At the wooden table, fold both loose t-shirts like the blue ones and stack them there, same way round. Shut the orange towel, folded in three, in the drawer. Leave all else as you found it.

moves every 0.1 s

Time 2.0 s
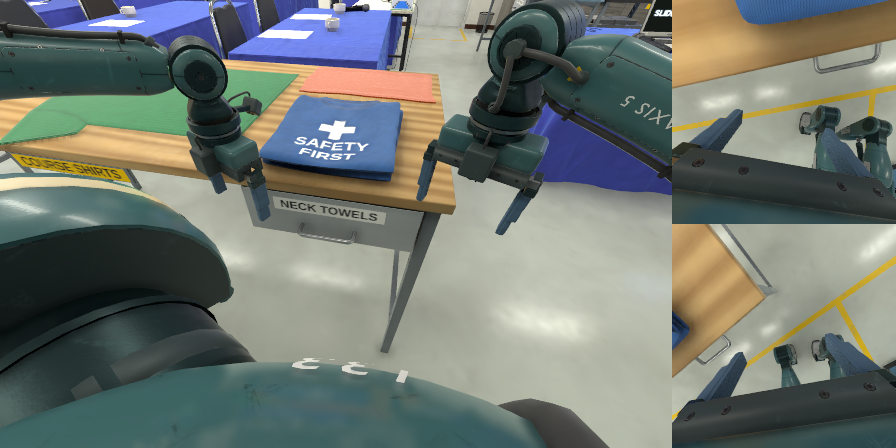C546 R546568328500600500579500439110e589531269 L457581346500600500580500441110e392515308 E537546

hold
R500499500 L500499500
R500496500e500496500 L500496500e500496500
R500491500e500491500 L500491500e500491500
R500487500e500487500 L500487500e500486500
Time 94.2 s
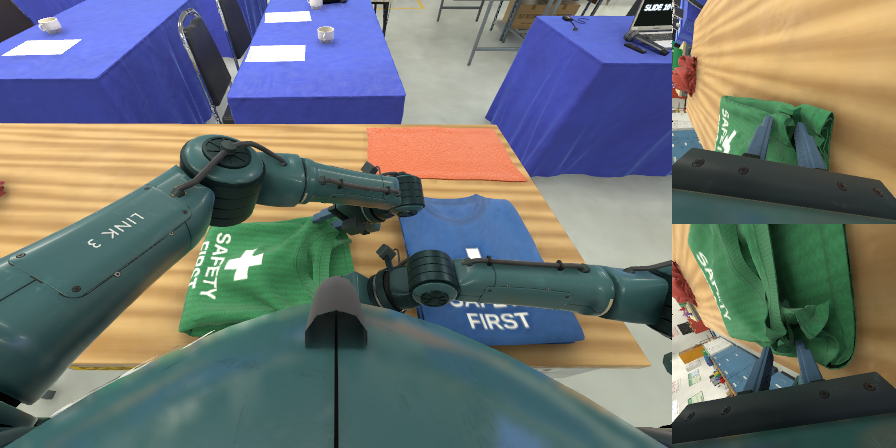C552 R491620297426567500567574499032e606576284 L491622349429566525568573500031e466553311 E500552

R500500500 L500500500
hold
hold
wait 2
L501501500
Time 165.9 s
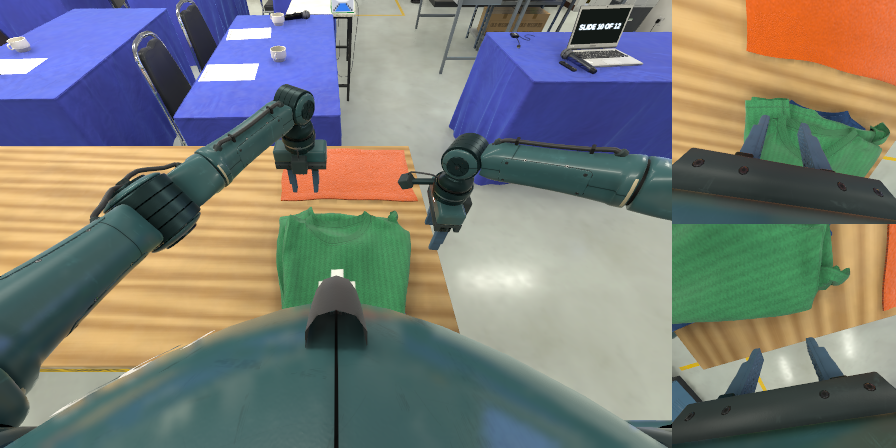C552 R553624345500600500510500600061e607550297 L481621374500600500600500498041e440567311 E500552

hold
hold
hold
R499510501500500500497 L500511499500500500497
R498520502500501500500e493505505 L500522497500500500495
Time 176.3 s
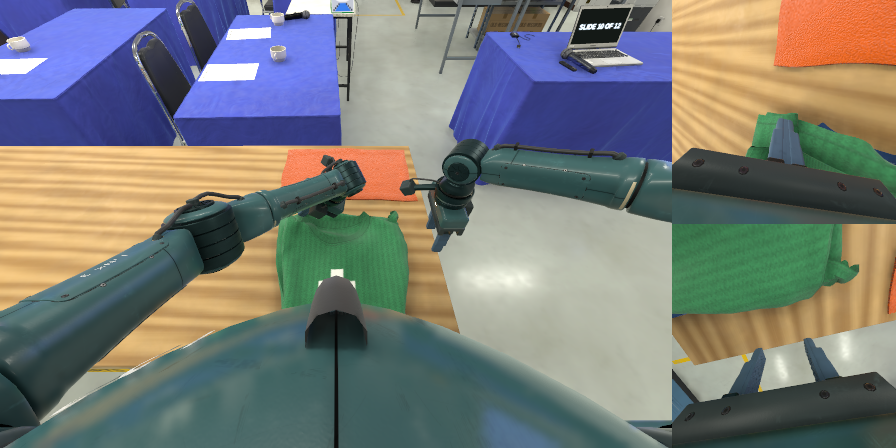C552 R555627345501600500504500600055e607550297 L476640372445579527582557498000e455573306 E500552

L520474497497498491514
L516473496494501490500
L505478496492505491515
L495482496491509492500e472494505
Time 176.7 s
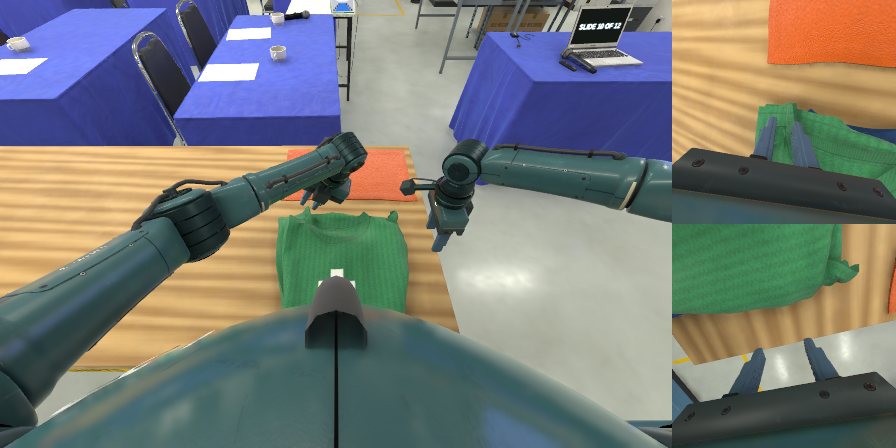C552 R555627345501600500504500600055e607550297 L481628370459589520589544490022e450570308 E500552

L490483495491512493507e469494504
L486484494490514493500e468496502
L484486493490514493506e468497500
L482488493490514493500
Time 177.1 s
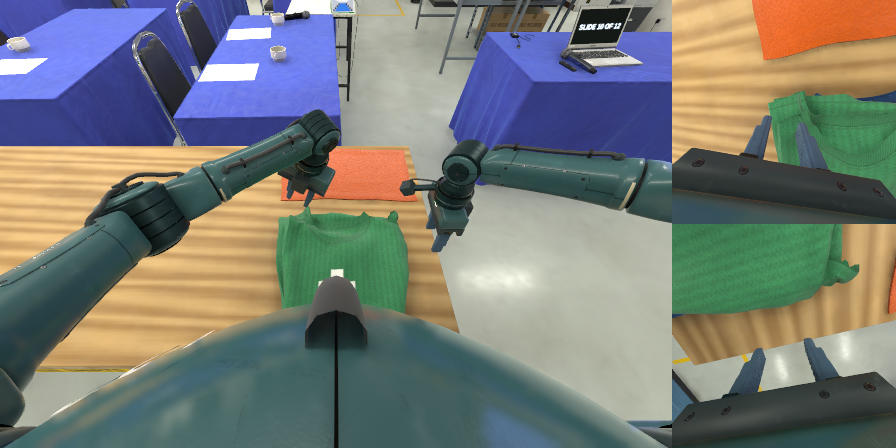C552 R555628345501600500504500600055e607550297 L475622367472595514589531466035e436569309 E500552

L481489493490514493507
L481492493490513493500
L482494493490513494505
L484497493492515495500
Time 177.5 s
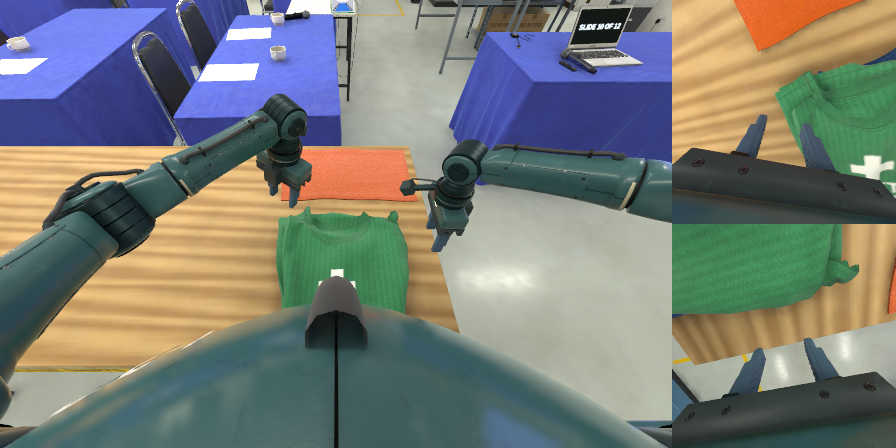C552 R555628345501600500504500600055e607550297 L467619364483599504582516445047e425568308 E500552

L485499493494516495504
L485502492496516496500
L485503491498517497503
L486504490499518497500
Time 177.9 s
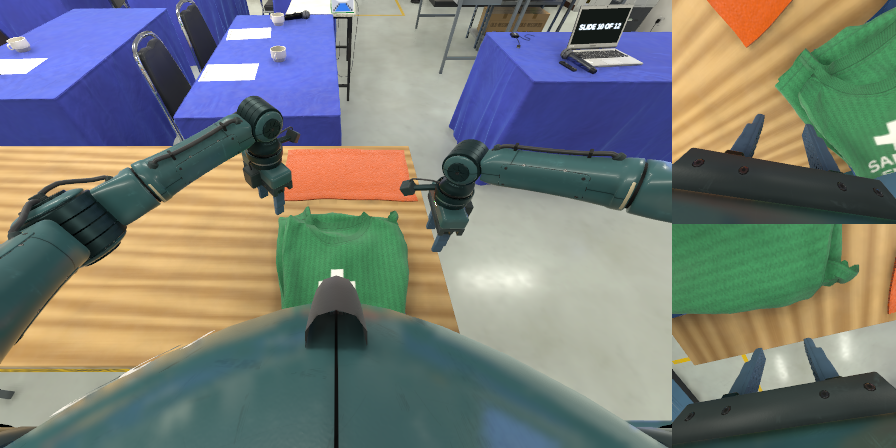C552 R555628345501600500504500600055e607550297 L461619360490599502565508425054e416568305 E500552

L486505491499518497503
L486507491498518497500
L487508491498518498504
L489509491499518497500
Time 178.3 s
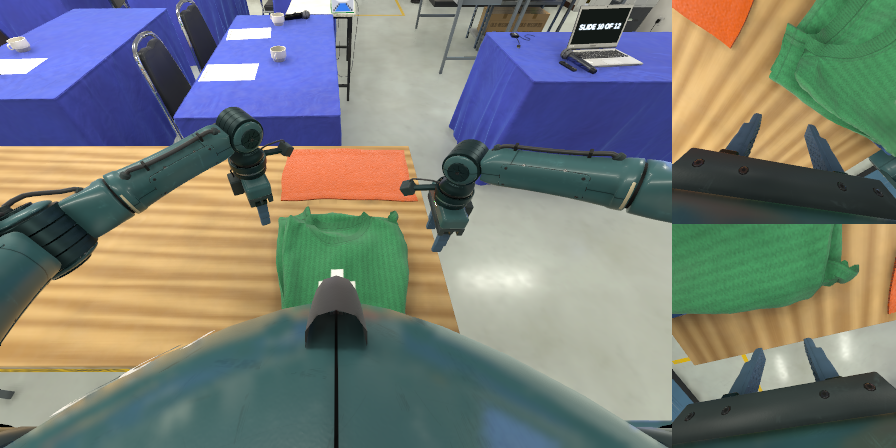C552 R555628345501600500504500600055e607550297 L455622356495600502542504409061e408569301 E500552

L491510492499517497503
L493510494499517497500
L496512496499517497500
L499518498499515498500
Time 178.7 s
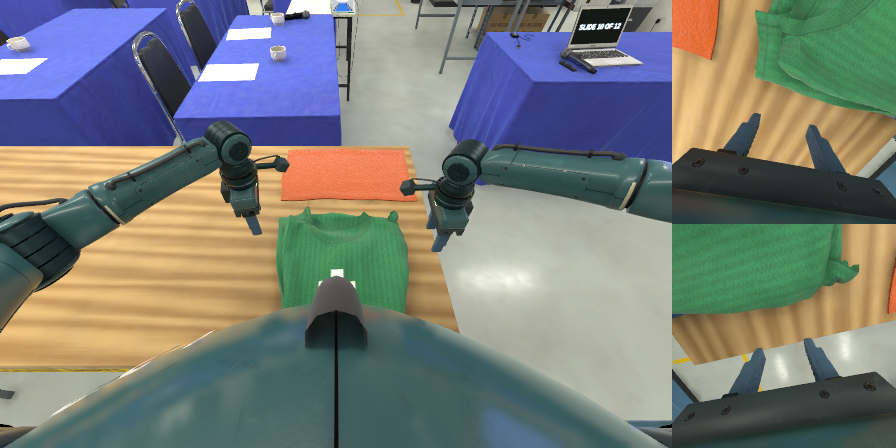C552 R555628345501600500504500600055e607550297 L452627354499600501520501402064e403570297 E500552

L501524499499512500500e502504499
L505532499500510500500e507507500
L507535500500508500503
L505524500500505500500
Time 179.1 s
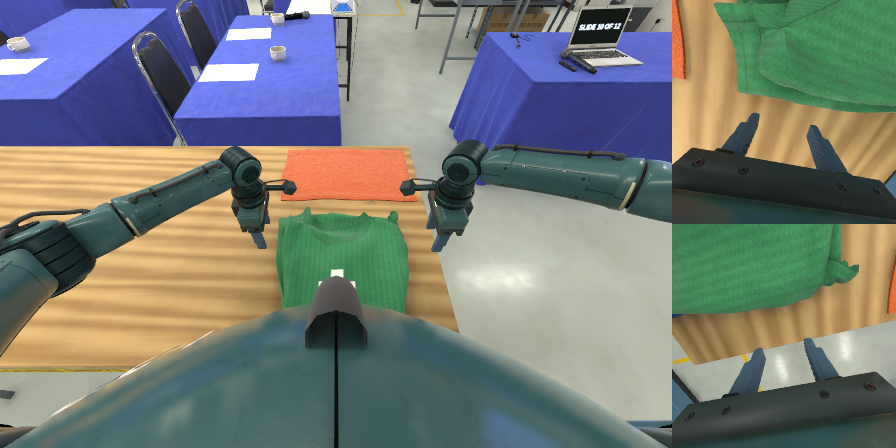C552 R555628345501600500504500600055e607550297 L454641353499600500503500400067e406573297 E500552

L502508500
hold
hold
hold
hold
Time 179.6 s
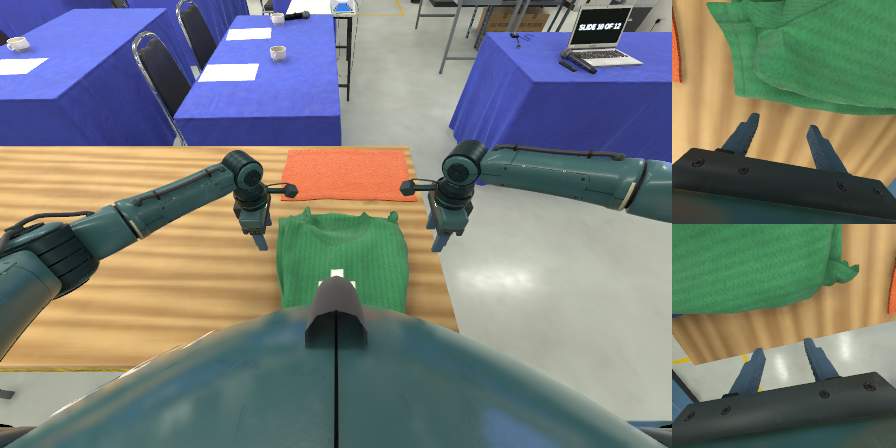C552 R555628345501600500504500600055e607550297 L455642353500600500502500400067e407574297 E500552

R495506498500500501509 L501503500
R490512495500501501516 L503506500
R488514494 L504508500
R488514494500501500509 L504508500
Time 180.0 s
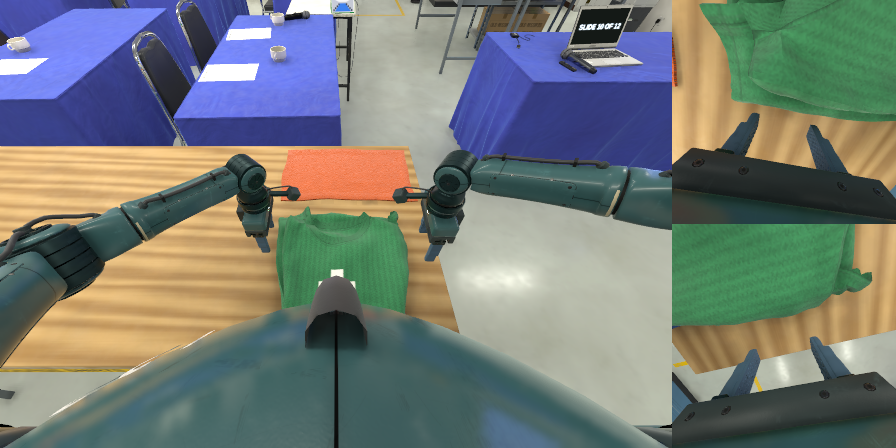C552 R550633343500600500505500600075e606552297 L456645353500600500502500400067e408575297 E500552

R488514494500502500500 L504507500
R490513494 L504507501
R494508497
hold
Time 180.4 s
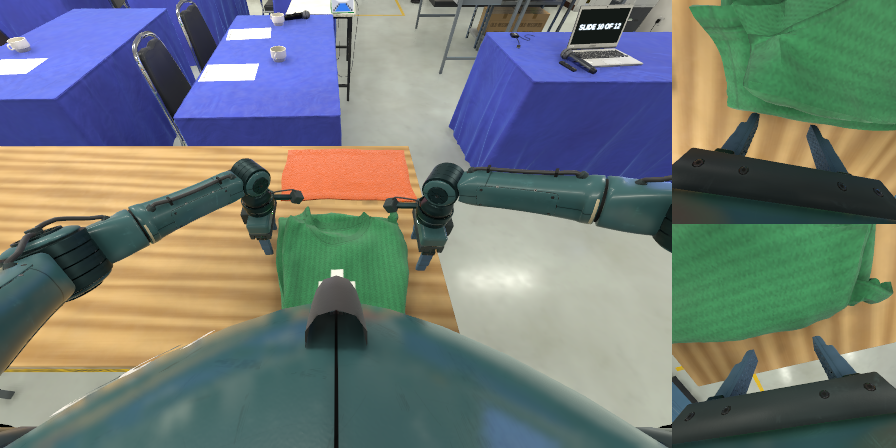C552 R547637342500600499506501600078e603555299 L457647353499600500502500400067e410576297 E500552

R500500500
hold
L500500500
hold
L500500499
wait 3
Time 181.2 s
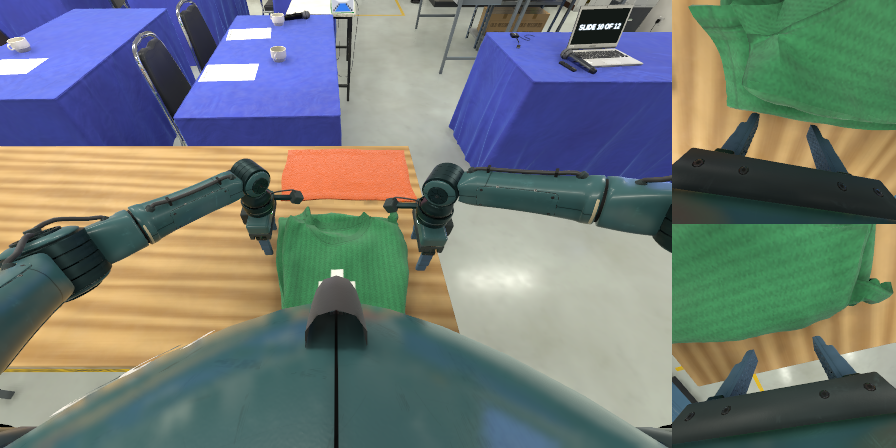C552 R547637342500600500506500600078e603555299 L457647353500600500502500400067e410576297 E500552

R497501500 L503499500
R494503500 L507497500
R493505500501499500500 L509497500
R494505500 L508497500
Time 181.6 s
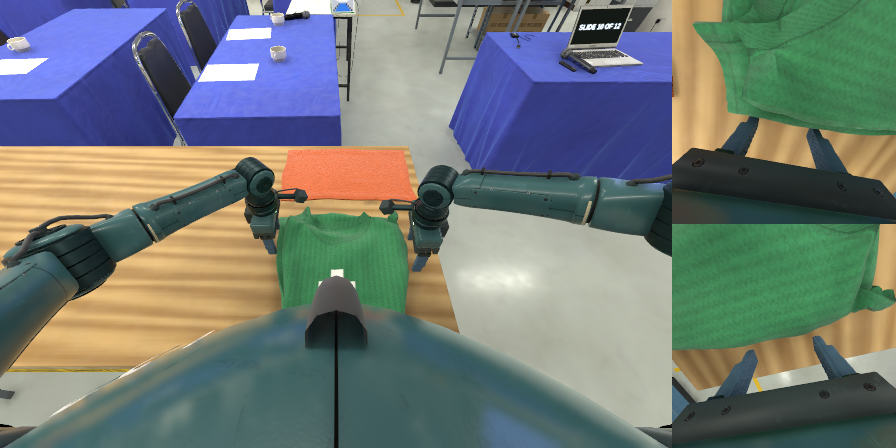C552 R545639341500600500506500600078e602556299 L460646353500600500502500400067e411576298 E500552

R494505500500499501500 L508497500500500500497
R495505500500499501500 L508497500500500500496
R495505500500499500500 L508497500
R496506500 L508497500500500500503
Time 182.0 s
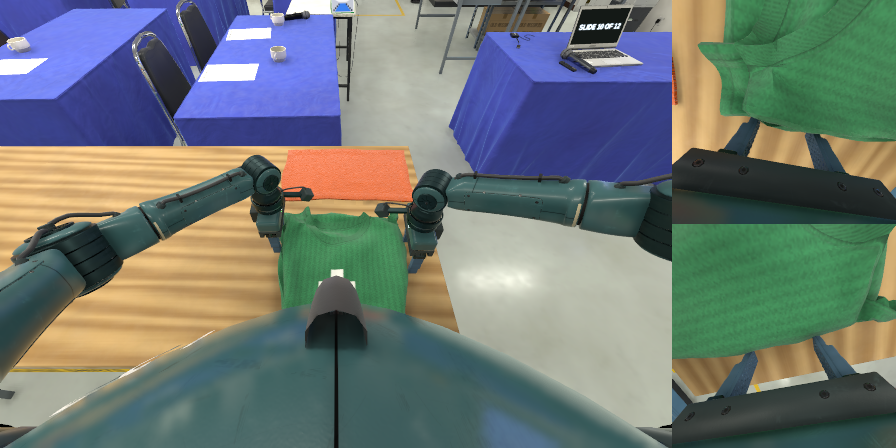C552 R542641342499600500504500600078e600558300 L463645353500600500503500400063e413576299 E500552

R496507500500499500500 L508497500
R497507500 L507497500
R497507500 L508497499
R497507500 L508497499
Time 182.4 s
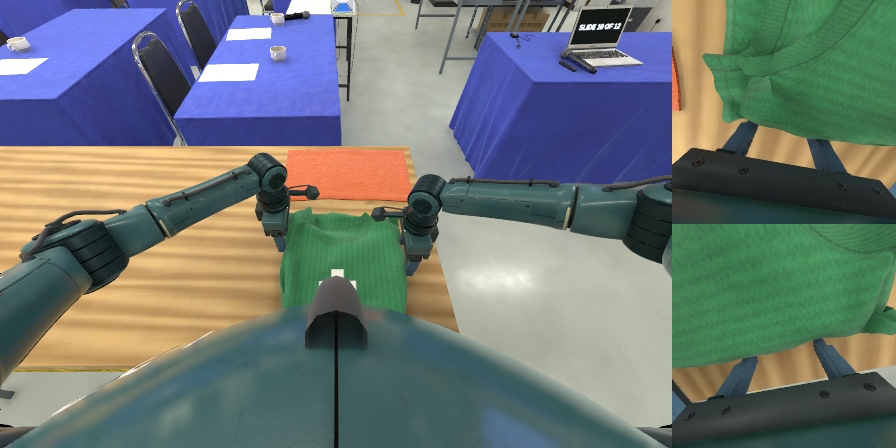C552 R541644342499600500504500600078e598560301 L467643353500600501502501400066e415576300 E500552

R497508500 L507498500
R497509500 L506498500
R498509500 L507497500
R498509500e496501502 L507497500
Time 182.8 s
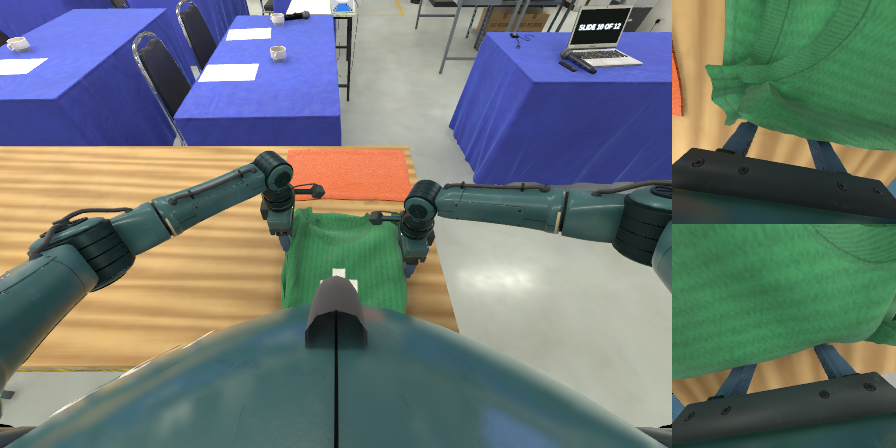C552 R540647342500600500504500600078e597561301 L470642353500600501502501400066e416576301 E500552

hold
hold
hold
hold
hold
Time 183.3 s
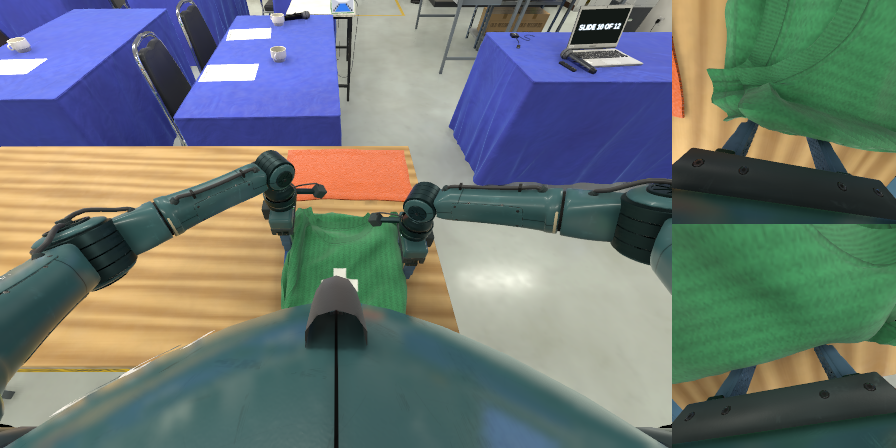C552 R540648342500600501504499600078e596561302 L470642353500600500502501400066e417576301 E500552

hold
R504504498 L488500501
R510506497 L477499501
R513504498 L474498501
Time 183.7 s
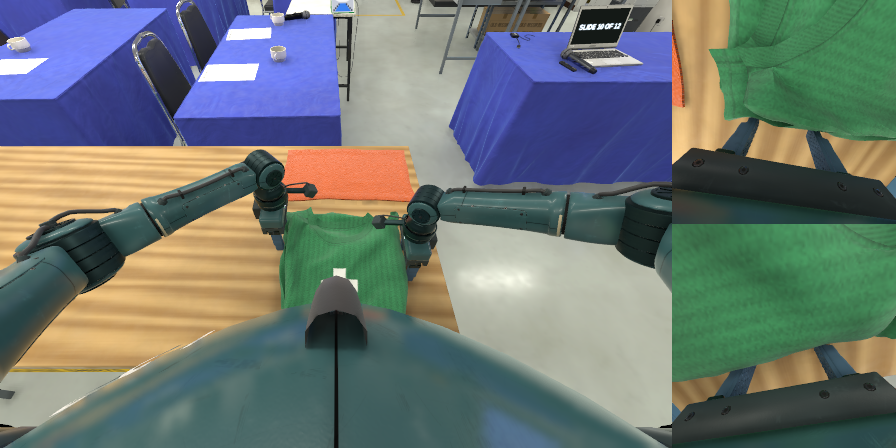C552 R542649341499600500504500600078e597562300 L465642353500600501503501400066e414576299 E500552

R513499499 L476495500
R512493499 L476490498
R512488500 L477485497
R512484500 L479481497
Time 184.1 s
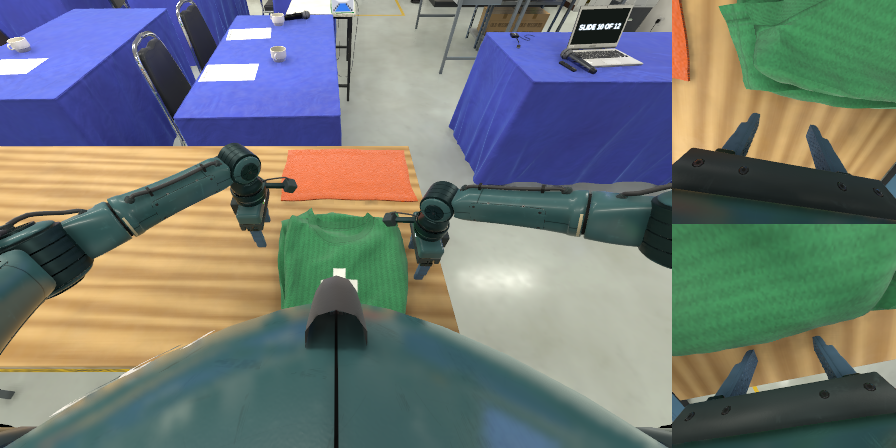C552 R548646341499600500503500600078e602560298 L454636353500600501503501400066e405573296 E500552

R511482499500500500497 L481479497
R510482499500502500500 L485480496500498500500
R508483498500504500493 L488482495500495500496
R507482496499505499500 L490484493500492500500
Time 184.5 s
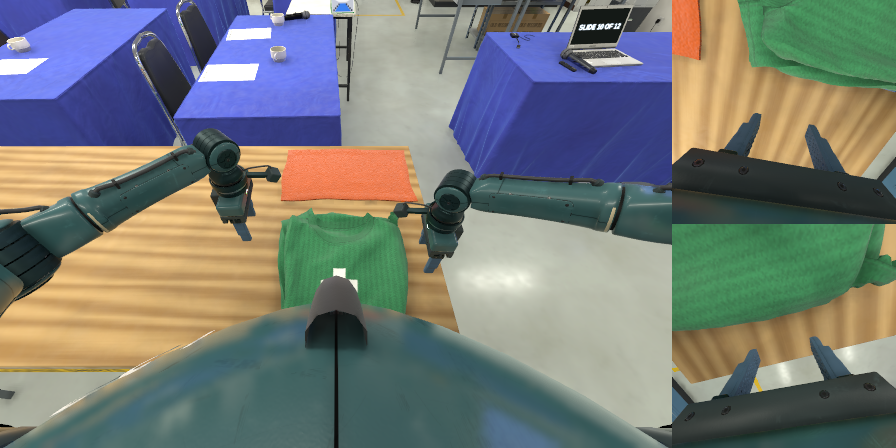C552 R552638340499600500507500600070e607556296 L447628351500600501508501400062e399570294 E500552

R507481494499506500495 L490485490499490500496
R507480492500508500500 L491485488499489500500e486492493
R506480490500508500495 L492485486500488500497
R506478488500508499500e511488492 L492486484500488500500
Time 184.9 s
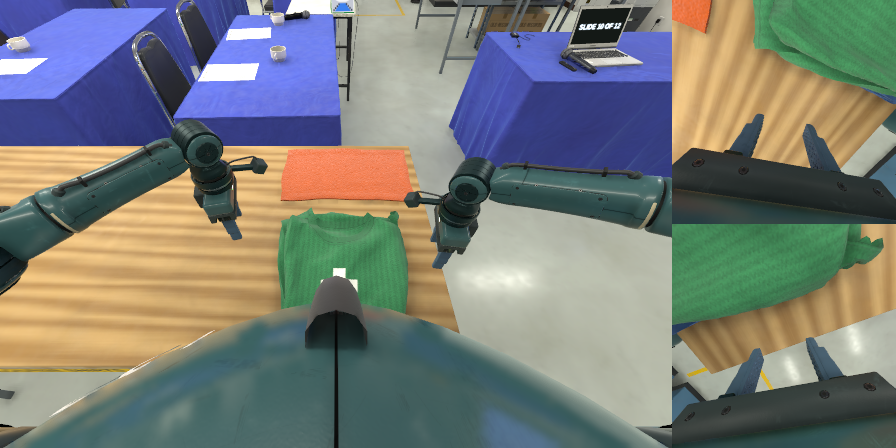C552 R555629336499600500519500598060e612551292 L443621345500600501525501403055e393567290 E500552

R505477486500508499495e512486491 L493486482499489500500
R504476484499507500500 L494487480499489500500
R504475482499507500495 L495487479500489500495
R503474481499508500500 L496487477500489500500
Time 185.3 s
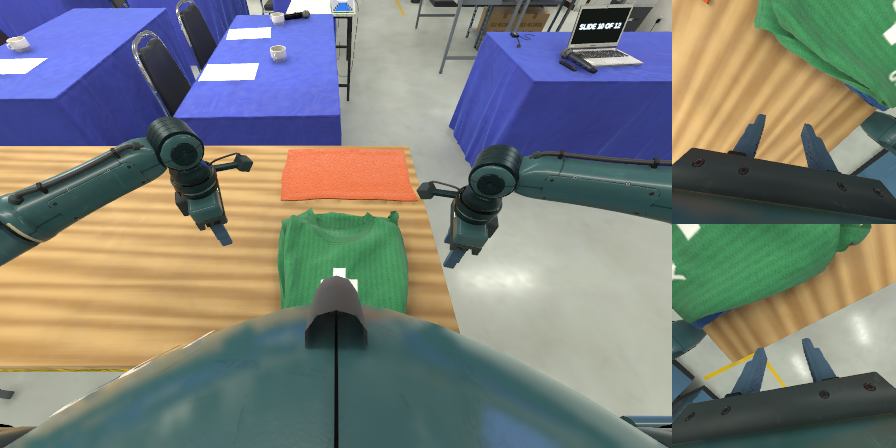C552 R557618329500600500530500595050e617546287 L441615336500600501541501409050e387565285 E500552

R502475482500507500500 L498488478499489500500
R501485489500504500500 L499493486499493500500
hold
hold
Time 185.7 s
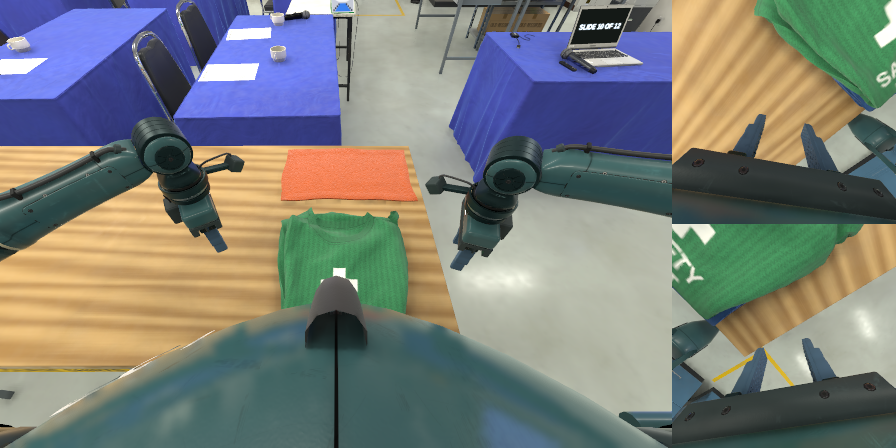C552 R558612325500600500535500594050e620543284 L440612332500600500549500413050e384564282 E500552

hold
hold
hold
R505493500500508500503 L496494499500494500503
R510487499500515499504 L493487497500487500504
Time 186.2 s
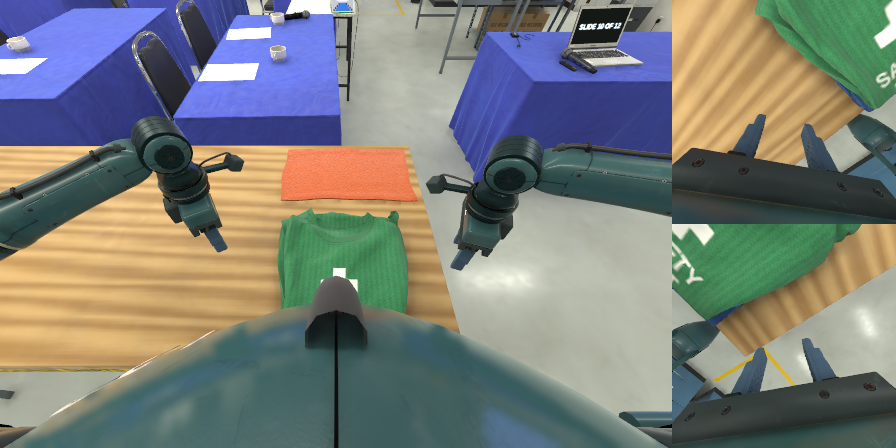C552 R558612325500600499536501593050e621543283 L440612332500600500550500413051e383563282 E500552

R512484498500518499500 L491484496500485500500
R511485498500518500500 L491485496500485501500
R511485499500518500500 L491485496500485500500
R511485499500518499505 L491485496500485500504
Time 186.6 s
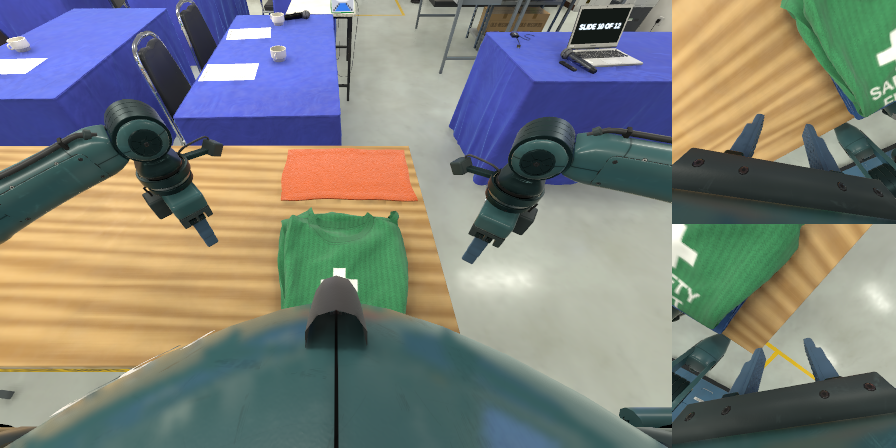C552 R564604324500600500563501578054e624541279 L436604330500600500570500429054e381561280 E500552

R511485499500518499500 L491485496499484500500
R511485499501517500500 L492486496499485500503
R511485499500517500500 L491485496500485500500
R512485499500518499504e505491492 L491485496500485501500
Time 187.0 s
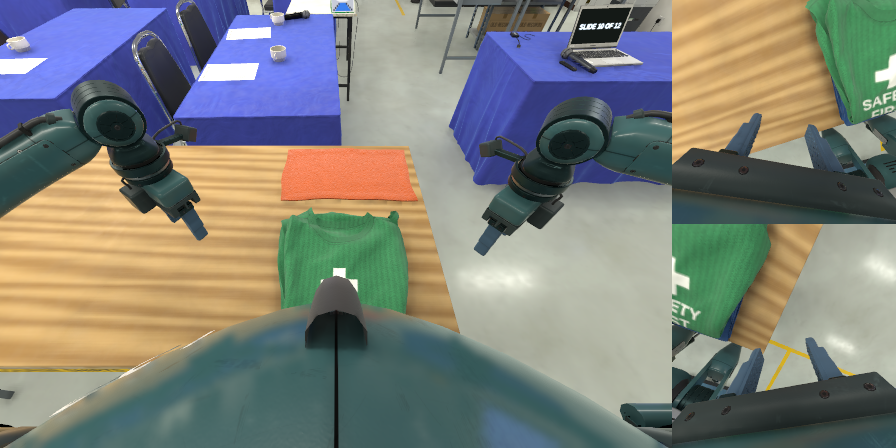C552 R569598324500600500581500558059e626539274 L432598328500600500585500447061e378558278 E500552

R511485498500518499500 L491485496500485501500
R511485498500518500500 L491486497500485500504
R511485499500518500500 L492485496500485500500e494486495
R512485499500517499505 L492485496500485500500e493484494
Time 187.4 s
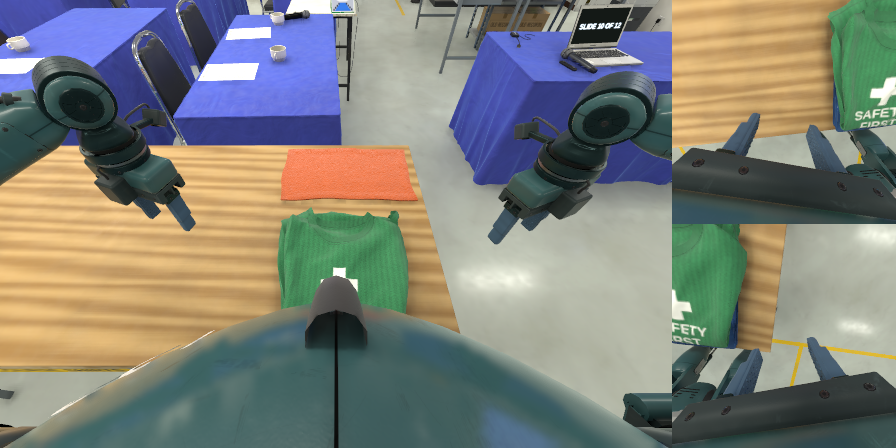C552 R574591323500600500594500534063e628535270 L428591327500600500595501468065e376554276 E500552

R511485499500517499500 L491485496500485500500e494487494
R511485499500518499500 L491486496499485500505e495491495
R511485499500518500500 L491485496499485500500
R511486498500516500500 L492486497500486500500
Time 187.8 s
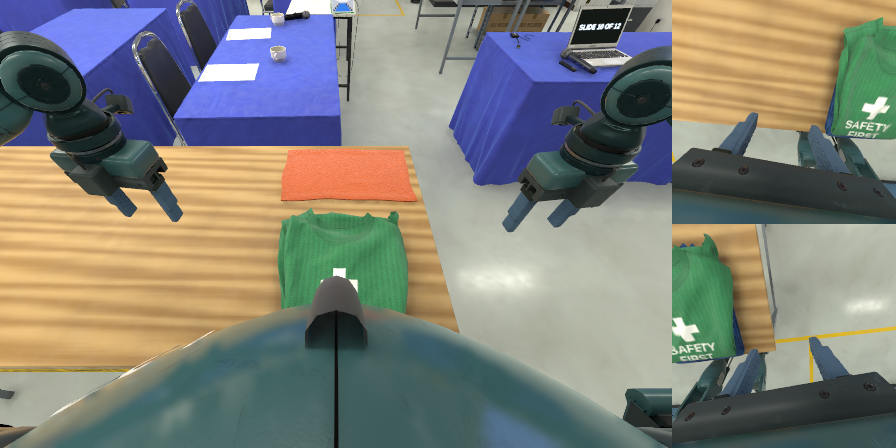C552 R579585322500600499600500507068e630534267 L424585325500600500600500491070e374550273 E500552

R507491499500510499500 L495491498500492500500e497492497
hold
R500500501500500500500
L500501500500500500500
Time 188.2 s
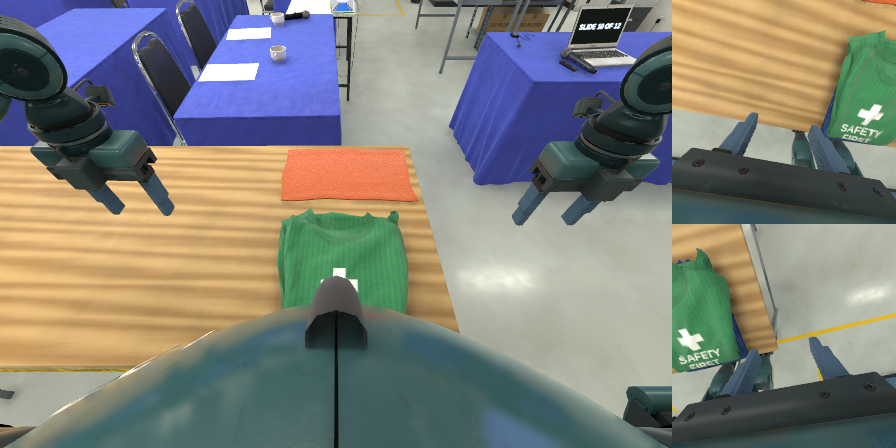C552 R581582322500600500600500498068e630534266 L423582324500600500600500498070e373547272 E500552

hold
hold
B499502500
B499503500
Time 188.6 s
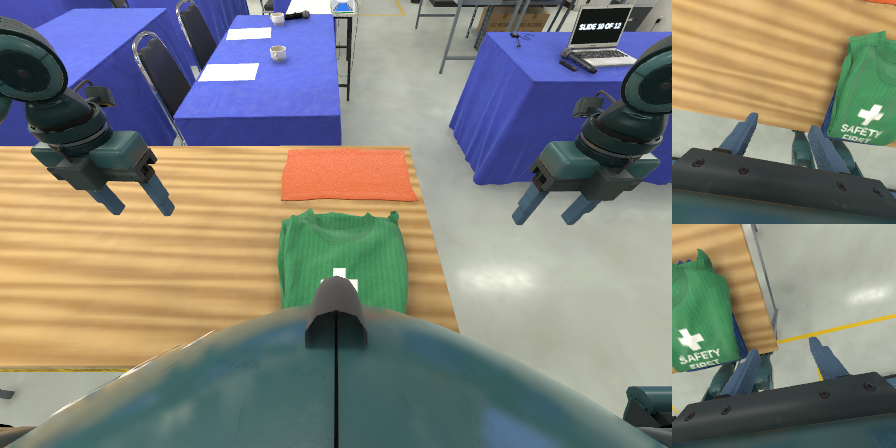C552 R581582322500600500600500498068e630534265 L423582324500600500600500499070e373547272 E500552

R499500499 B500505500
B500506500
B500507500
B499508500
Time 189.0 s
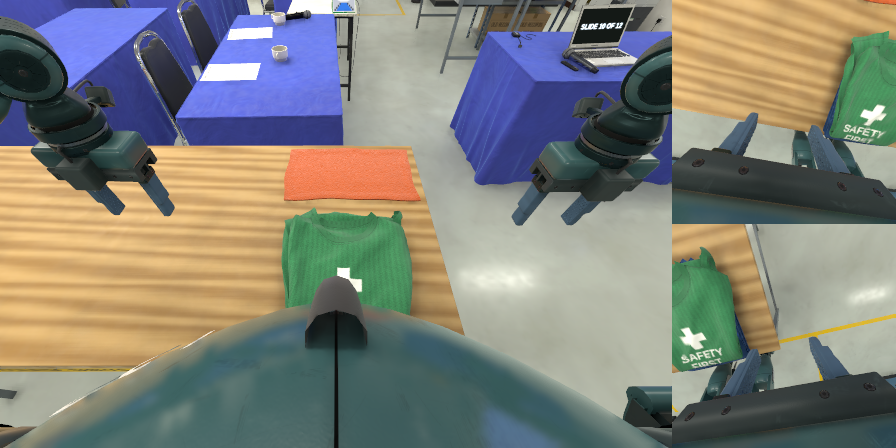C552 R580582322500600500600500499068e630534265 L423582324500600500600500498070e373547272 E500552

B499509500
L500500500 B499510500
B499512500
B499513500
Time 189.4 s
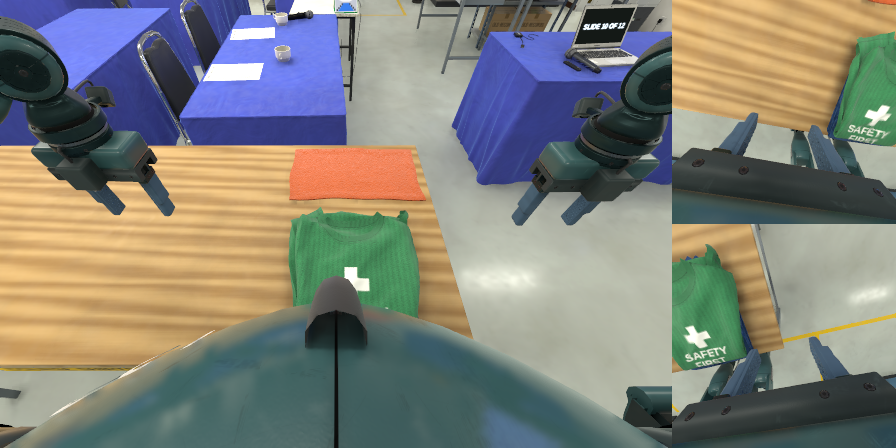C552 R580582322500600500600500499068e629534265 L423582324500600500600500498070e372548272 E500552

B499514500
B499516500
B499517500
B499518500
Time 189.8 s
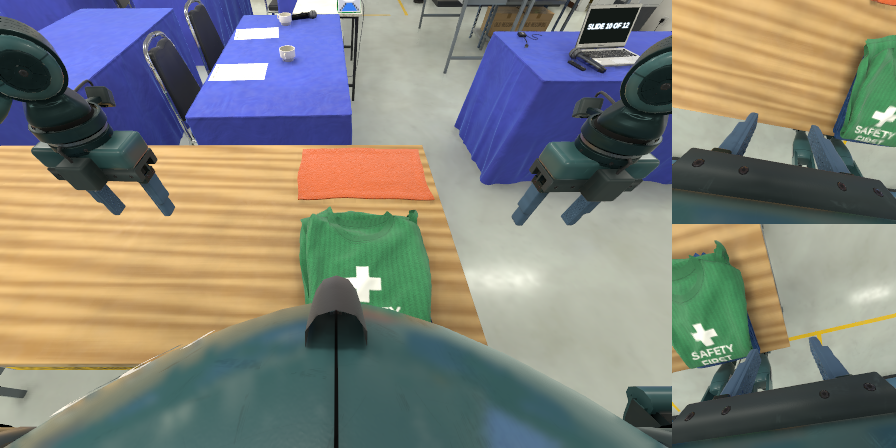C552 R580582322500600500600500499068e630534266 L423582324500600500600500498070e373548272 E500552

B499519500
B499520499
B499521499
B499522500
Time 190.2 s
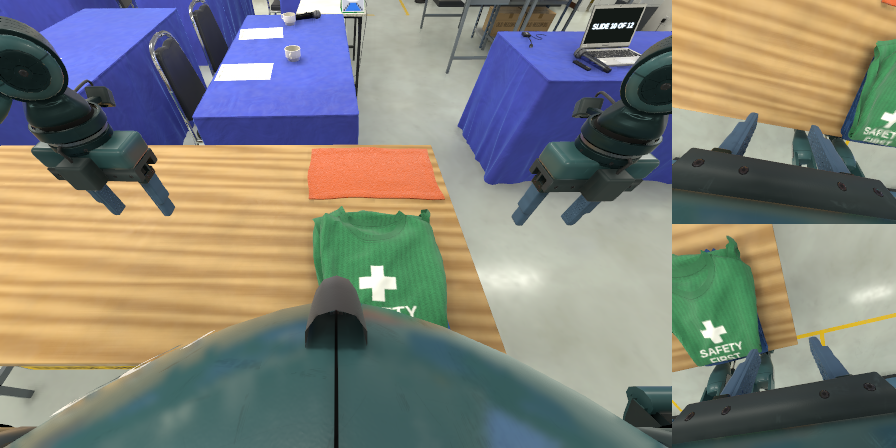C552 R580582322500600500600500499068e630534266 L423582324500600500600500498070e373548272 E500552

B498523500
B498524500
B498525500
B498526500
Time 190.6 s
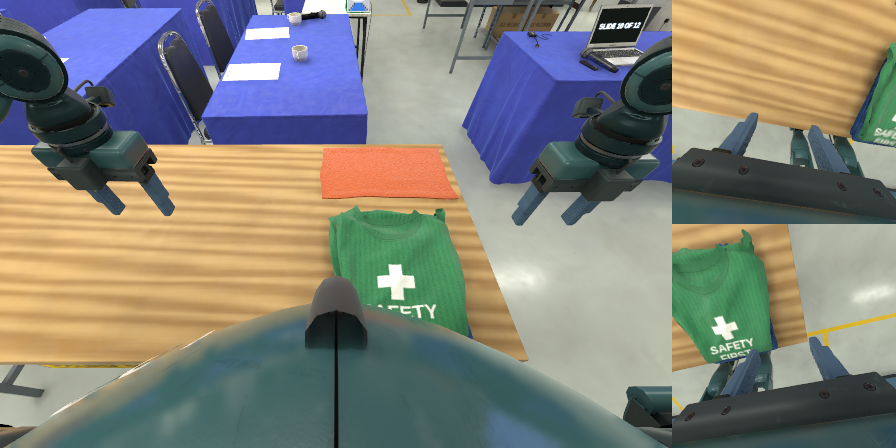C552 R580582322500600500600500499068e630534266 L423582324500600500600500498070e373548272 E500552

B498528500
B499529500
B499529500
B498530500
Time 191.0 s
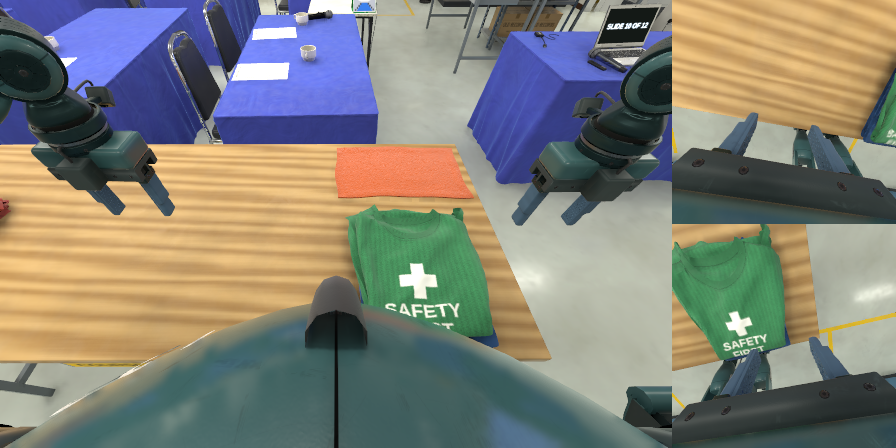C552 R580582322500600500600500499068e630534266 L423582324500600500600500498070e373548272 E500552

B498531500
B498532500
B498532499
B497533499
